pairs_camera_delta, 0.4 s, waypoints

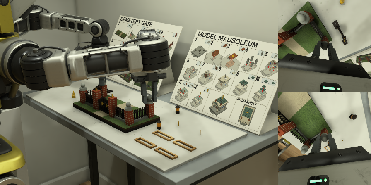R 35 22 1517, 3 94 34, 95 -14 28, 24. L -141 -43 1725, 3 94 33, 14 -34 93, 24. Base. Camera 618, -3 -94 -33

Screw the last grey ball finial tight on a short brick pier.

R: position x=+0 y=+1 z=+0 rotation rx=+0.0 ry=-0.2 rz=-0.1 grip=-24 | L: position x=+0 y=+1 z=+0 rotation rx=+0.0 ry=+0.5 rz=+0.2 grip=+12 | base forward=+0 left=+0 turn_left=+0.0
